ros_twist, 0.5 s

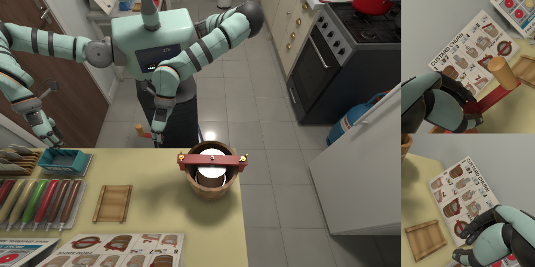R 443 -368 1092, 0 1 -100, 99 17 0, 17, tips 13 25 104, 18 54 105, 4 54 105. L 488 -63 1059, -3 -11 -99, -92 38 -2, 14, tips 13 -27 104, 18 -54 105, 3 -54 105. Base. Camera 856 -7 1608, -52 12 -84, 26 97 -2

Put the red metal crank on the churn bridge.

right_twist: {linear: {x: 0.001, y: 0.000, z: 0.000}, angular: {x: 0.00, y: 0.00, z: 0.00}}
right_gripper: {position: 0.017}
right_thumb: {thumb_x: 0.000, thumb_y: 0.000, thumb_z: 0.000}
right_index: {index_x: 0.000, index_y: 0.000, index_z: 0.000}
right_middle: {middle_x: 0.000, middle_y: 0.000, middle_z: 0.000}
left_twist: {linear: {x: 0.155, y: 0.222, z: 0.009}, angular: {x: -0.08, y: 0.03, z: 0.18}}
left_gripper: {position: 0.000}
left_thumb: {thumb_x: 0.000, thumb_y: 0.000, thumb_z: 0.000}
left_index: {index_x: 0.000, index_y: 0.000, index_z: 0.000}
left_middle: {middle_x: 0.000, middle_y: 0.000, middle_z: 0.000}
cmd_vel: {linear: {x: 0.000, y: 0.000}, angular: {z: 0.000}}
